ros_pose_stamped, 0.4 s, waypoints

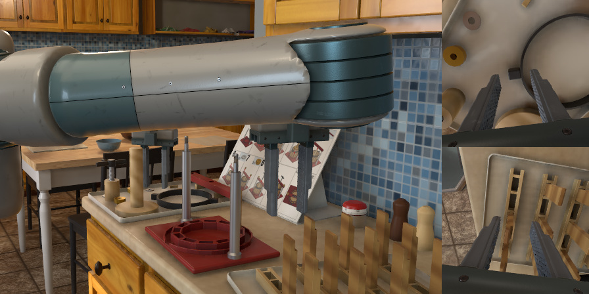R 534 -264 176, 1 0 -100, 97 -24 1, 46. L 597 433 54, 0 0 -100, 70 -71 0, 46. Base. Camera -26 -955 443, 51 84 -18, 85 -52 1
right_pose: {position: {x: 0.5345, y: -0.2642, z: 0.1762}, orientation: {x: 0.788, y: 0.615, z: 0.003, w: 0.002}}
right_gripper: {position: 0.0460}
left_pose: {position: {x: 0.5967, y: 0.4330, z: 0.0538}, orientation: {x: 0.925, y: 0.381, z: 0.001, w: 0.001}}
left_gripper: {position: 0.0463}
base: {forward: 0.0000, left: 0.0000, turn_left: 0.000}

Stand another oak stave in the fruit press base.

right_pose: {position: {x: 0.5186, y: -0.2972, z: 0.1564}, orientation: {x: 0.788, y: 0.615, z: -0.001, w: 0.003}}
left_pose: {position: {x: 0.5967, y: 0.4329, z: 0.0538}, orientation: {x: 0.925, y: 0.381, z: 0.001, w: 0.000}}
